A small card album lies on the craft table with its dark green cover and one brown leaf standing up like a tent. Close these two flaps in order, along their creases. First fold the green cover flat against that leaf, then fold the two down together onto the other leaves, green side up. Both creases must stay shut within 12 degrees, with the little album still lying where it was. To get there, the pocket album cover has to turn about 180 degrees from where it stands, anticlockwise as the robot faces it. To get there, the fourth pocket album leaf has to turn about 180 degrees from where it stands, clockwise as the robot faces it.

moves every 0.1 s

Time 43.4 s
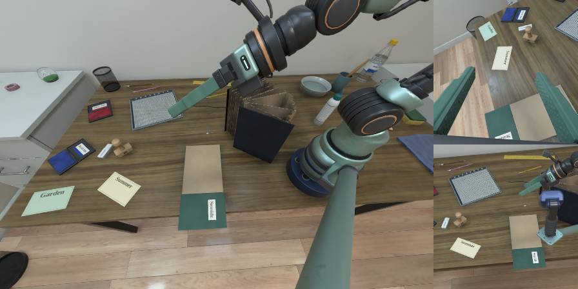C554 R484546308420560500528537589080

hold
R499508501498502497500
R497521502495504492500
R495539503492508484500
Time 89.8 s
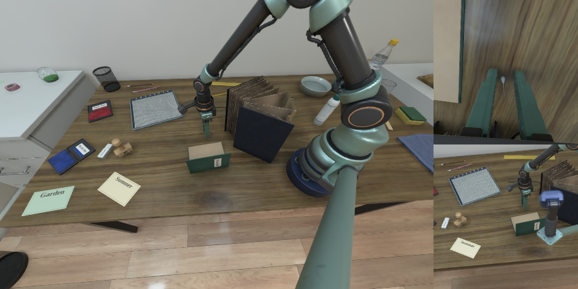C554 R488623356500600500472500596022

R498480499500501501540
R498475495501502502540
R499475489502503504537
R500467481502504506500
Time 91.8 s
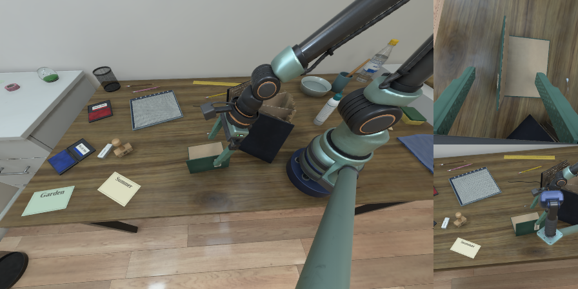C554 R497592312461592502480490597080

R488536498
R485542499500500500486
R486535501
R489523504500500501489
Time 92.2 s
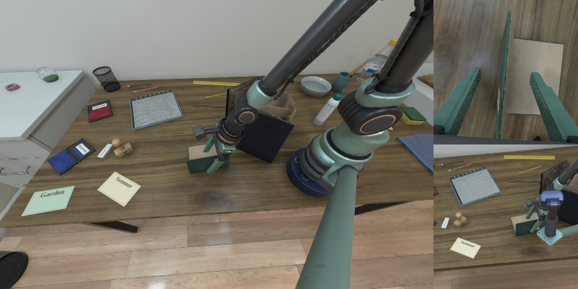C554 R492608311462593501479490597066

R493508505501500501500
R497499505501500500489
R499494505
R499495505501500500490
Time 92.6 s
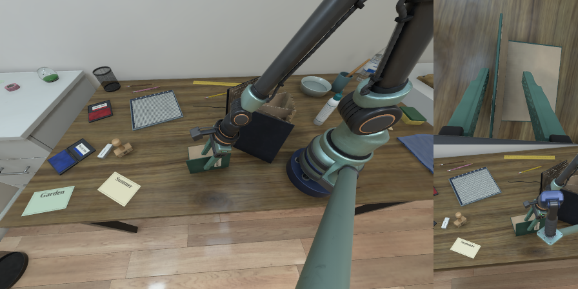C554 R490609313462592502479489597044

R499496505
R499496505501500500491
R499497505
R499498505500500500492
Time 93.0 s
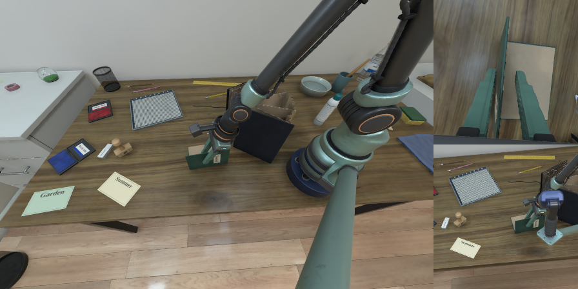C554 R489608315462592503479488597025

R499498505
R500499504500500500500
R500500502
R500500501500500500500
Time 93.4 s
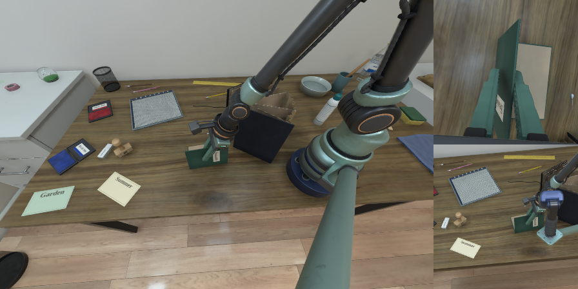C554 R489607317462592503479488597017

hold
hold
R500500501500501499540
R500500502499501498540
R500501504500501497540
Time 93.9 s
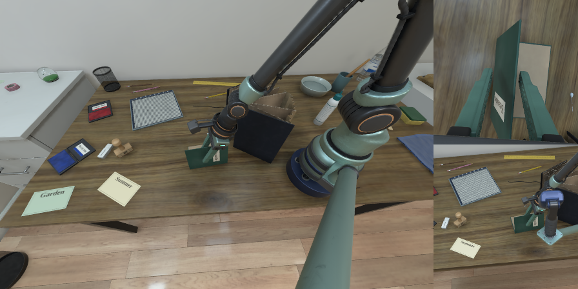C554 R489607318464593504480489597050

R500503506500501496540
R498505510500502494523
R497507514500502493500
R497509517500502493500
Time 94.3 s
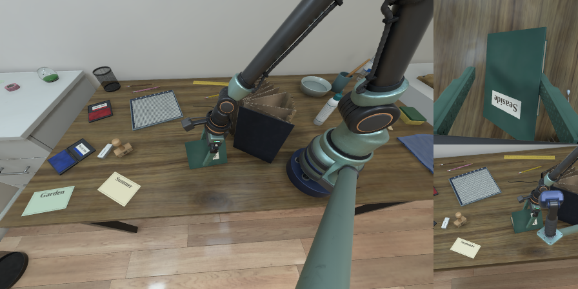C554 R488610322472596504481491598080

R497510517500502493500
R497511514499502493500
R497512512499502494500
R498512510500501496500
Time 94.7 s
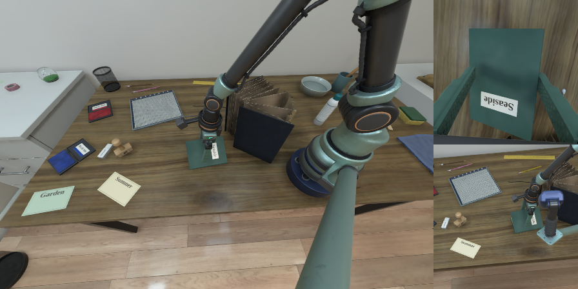C554 R487614328482598504483493598080

R498512509500501497500
R498510507
R499507505500500499500
R499503506
